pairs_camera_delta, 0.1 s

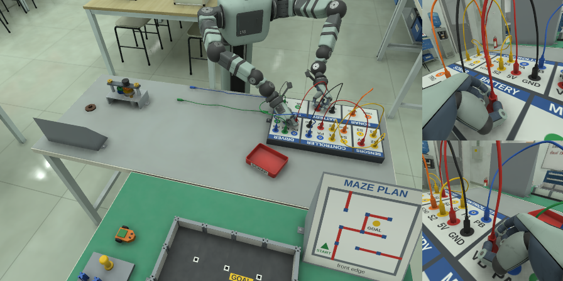R 380 -77 1259, 72 53 45, -2 67 -74, 1, tips 19 30 89, 15 49 92, 5 38 53, -8 36 47. L 492 -144 1314, -42 88 20, -68 -45 57, 1, tips 18 -29 89, 15 -48 92, 5 -38 52, -8 -36 47. Base. Camera 925, -5 -68 -73

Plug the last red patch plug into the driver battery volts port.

R: position x=-2 y=-2 z=-1 rotation rx=+0.3 ry=-0.1 rz=+0.2 grip=+1 thumb thumb_x=+0 thumb_y=-1 thumb_z=+0 index index_x=+0 index_y=-1 index_z=+0 middle middle_x=+0 middle_y=+0 middle_z=+0 ring ring_x=+0 ring_y=+0 ring_z=+0 | L: position x=+1 y=-2 z=+0 rotation rx=+0.2 ry=-0.1 rz=-0.1 grip=-1 thumb thumb_x=+0 thumb_y=+1 thumb_z=+0 index index_x=+0 index_y=+0 index_z=-1 middle middle_x=+0 middle_y=+0 middle_z=+0 ring ring_x=+0 ring_y=+0 ring_z=+0 | base forward=+0 left=+0 turn_left=+0.0
